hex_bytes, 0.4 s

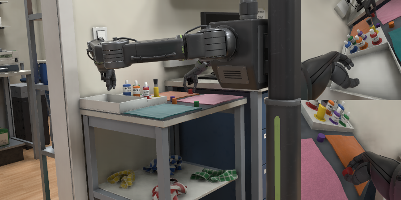R 189 260 1912, 0 100 1, -92 0 40, 14, tips 13 27 104, 20 55 105, 5 52 105, -8 34 48, -18 35 43. L -183 197 1667, 0 100 0, -20 0 -98, 35, tips 13 -15 104, 20 -63 105, 5 -63 105, -8 -34 55, -18 -33 50. Base. Camera 1095, -1 15 99, 100 5 0

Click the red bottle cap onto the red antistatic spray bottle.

7FB7FA79D800800800FFF8008008008008008008008008008008008008008008008008008008008008008FB800800800800800800800800800800800800800800800800800800
